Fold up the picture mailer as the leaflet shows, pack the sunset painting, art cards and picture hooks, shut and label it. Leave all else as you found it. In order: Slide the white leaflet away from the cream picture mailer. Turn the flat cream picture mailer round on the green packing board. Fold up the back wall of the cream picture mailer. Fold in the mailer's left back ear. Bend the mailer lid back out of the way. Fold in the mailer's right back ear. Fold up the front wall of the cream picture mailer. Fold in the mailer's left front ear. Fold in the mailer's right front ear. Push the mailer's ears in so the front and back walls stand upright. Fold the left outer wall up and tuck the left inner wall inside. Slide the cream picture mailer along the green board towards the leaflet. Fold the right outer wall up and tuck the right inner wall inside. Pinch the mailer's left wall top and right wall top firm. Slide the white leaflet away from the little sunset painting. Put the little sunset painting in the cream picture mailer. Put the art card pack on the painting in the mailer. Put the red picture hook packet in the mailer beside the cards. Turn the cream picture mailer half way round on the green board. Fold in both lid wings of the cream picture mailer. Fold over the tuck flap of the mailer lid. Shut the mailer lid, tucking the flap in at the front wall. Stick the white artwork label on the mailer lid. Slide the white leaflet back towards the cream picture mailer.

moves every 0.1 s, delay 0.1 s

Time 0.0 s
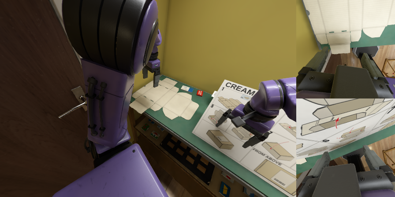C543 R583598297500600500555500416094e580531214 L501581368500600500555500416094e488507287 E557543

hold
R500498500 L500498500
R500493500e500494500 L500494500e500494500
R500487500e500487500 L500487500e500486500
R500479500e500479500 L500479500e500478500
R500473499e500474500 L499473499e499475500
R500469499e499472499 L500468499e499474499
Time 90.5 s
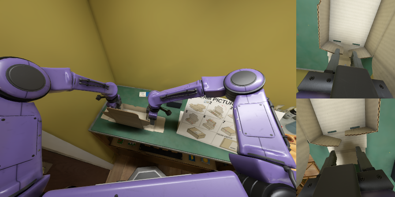C550 R505657330499600495524505597055e573557309 L443651346499600501475501403033e425536290 E495550

R458501512500500500518
R471501509
R480501507500500501508
R489501505
R494501504
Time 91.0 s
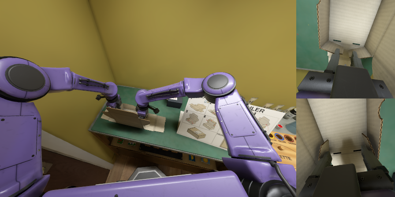C550 R490658334499600495524505597084e559562312 L443651346499600501475501403033e425536290 E495550

hold
R500502502
R505502501
R514501499500500500490
R530500495500500500460
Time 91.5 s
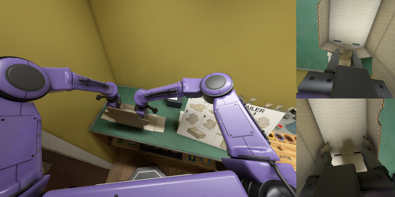C550 R488657334499600495524505597084e558562312 L443651346499600501475501403033e425536290 E495550

R541500492500500500490e538489495
R534500493499500500495
hold
hold
hold
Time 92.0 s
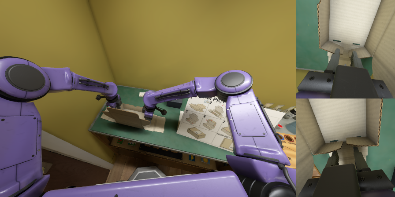C550 R501657331498600495524505597040e569559310 L443651346499600501475501403033e425536290 E495550

hold
hold
hold
hold
hold
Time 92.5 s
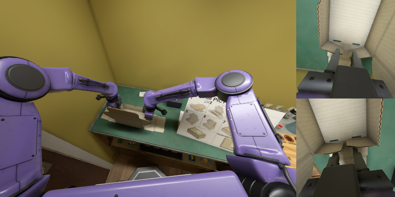C550 R501657331499600495524505597040e569559310 L443651346499600501475501403033e425536290 E495550

R503501502500496500500
R506502501501490500497
R511502500501484500500
R513502499501480501500
R514502499500478501500e519504497
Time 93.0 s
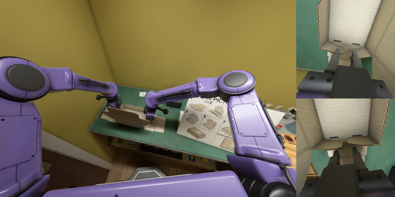C550 R503657330499600496512504599037e571559310 L443651346499600501475501403033e425536290 E495550

R514502499501477501494e518506497
R515502499501477500500e517506497
R515502499501477500497e518504496
R515501499501477500500e517504496
R514502499501477501496
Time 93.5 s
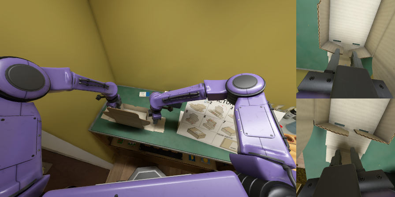C550 R510657329499600497477503597028e579561309 L443651346499600501475501403033e425536290 E495550

R514502499501477501500
R514502499500477501497
R515502499500477500500
R515502498501477500496
R515502498501477500500e518506493
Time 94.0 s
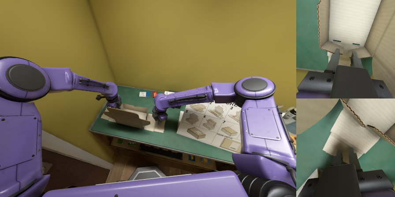C550 R516658328499600498445501584017e586563307 L443651346499600501475501403033e425536290 E495550

R514502499501477501497
R514502499501477501500
R514502499501477501496
R515501499501477501500
R515501499501477500500
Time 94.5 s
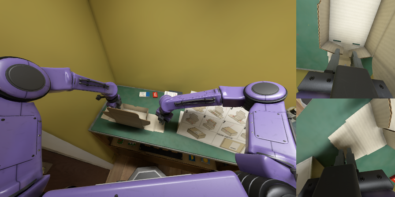C550 R522658326498600500420498559010e594565303 L443651346499600501475501403033e425536290 E495550

R515501499501477500500e517505490
R514502499500477500497e515507491
R513505499500478501500
R512507499500480501495
R508511499500486501500
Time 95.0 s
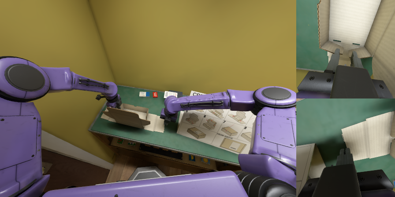C550 R529658325497600500404497529000e601567299 L443651346499600501475501403033e425536290 E495550

R505511501500492500500
R501509502
hold
hold
hold
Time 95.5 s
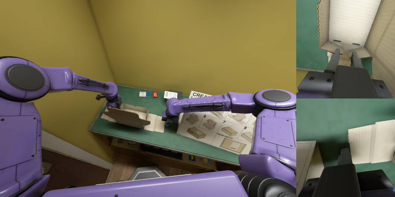C550 R530661324497600500402497519000e602569298 L443651346499600501475501403033e425536290 E495550

hold
R500501502
hold
R501501501
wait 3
R500505503
R500508503
R500512503500500500500
